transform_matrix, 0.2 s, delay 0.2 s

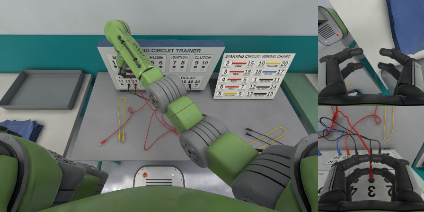R 602 158 1055, 9 0 -100, -1 100 0, 0, tips 18 -8 131, 18 5 130, -18 10 132, -18 -10 132. L 251 643 976, 7 -4 -100, 45 89 0, 33, tips 19 25 131, 18 -24 131, -18 -24 131, -18 24 131. Base. Head 0 60. Camera 99 4 1590, 50 0 -87, 0 -100 0
right matrix: -0.996 -0.008 0.089 0.602 -0.008 1.000 0.002 0.158 -0.089 0.002 -0.996 1.055; gripper: 0.000; thumb: 0.018 -0.008 0.131; index: 0.018 0.005 0.130; middle: -0.018 0.010 0.132; ring: -0.018 -0.010 0.132
left matrix: -0.890 0.451 0.066 0.251 0.449 0.893 -0.039 0.643 -0.076 -0.005 -0.997 0.976; gripper: 0.033; thumb: 0.019 0.025 0.131; index: 0.018 -0.024 0.131; middle: -0.018 -0.024 0.131; ring: -0.018 0.024 0.131
base: 0.000 0.000 0.000
head: 0.001 1.047

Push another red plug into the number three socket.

right matrix: -0.996 -0.006 0.090 0.609 -0.006 1.000 0.003 0.158 -0.090 0.002 -0.996 1.057; thumb: 0.018 0.010 0.116; index: 0.018 -0.019 0.109; middle: -0.018 -0.020 0.108; ring: -0.018 0.021 0.107
left matrix: -0.890 0.451 0.065 0.252 0.449 0.893 -0.039 0.643 -0.075 -0.005 -0.997 0.976
